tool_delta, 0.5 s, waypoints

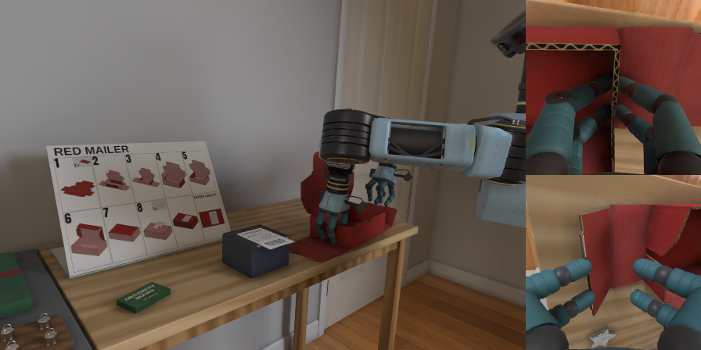R 403 300 1173, -24 93 -27, -63 -36 -69, 36, tips 19 -27 112, 19 26 111, -19 25 111, -19 -27 112. L 203 342 957, -6 100 5, -67 0 -74, 0, tips 18 7 130, 19 -7 130, -19 -8 131, -19 7 131. Base. Camera 361, 1 18 98, 100 -4 0

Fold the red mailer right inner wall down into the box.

R500471501491500500516t500493505i500509506m500509505r500493505 L503500510500500499500t501495499i500506498m500506498r500494498 B500500500
